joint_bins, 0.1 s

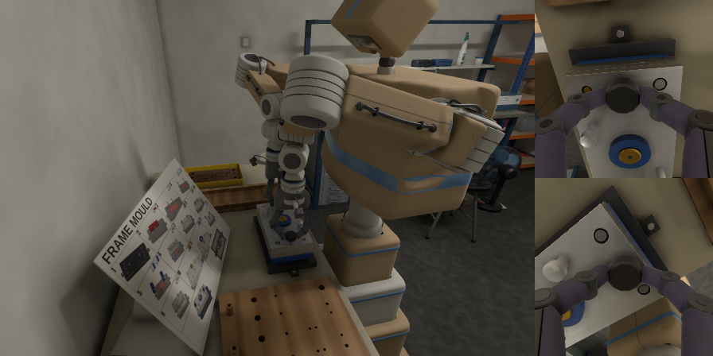R joints 104 5 -108 120 -69 3 -29, 275 -96 103, 0 0 -100, -62 -78 0, 24, tips 0 -20 144, 0 21 145. L joints 112 1 -117 119 -57 6 22, 276 88 103, 0 0 -100, 100 -5 0, 24, tips 0 20 145, 0 -21 146. Torso joints 510. Base. Camera 469 675 605, -19 -86 -47, -98 21 0

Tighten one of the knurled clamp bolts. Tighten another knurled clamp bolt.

130 127 126 129 131 129 173 19 128 128 128 128 128 128 131 127 125 129 132 128 85 19 128 128 128 128 128 128 128 128 128 128
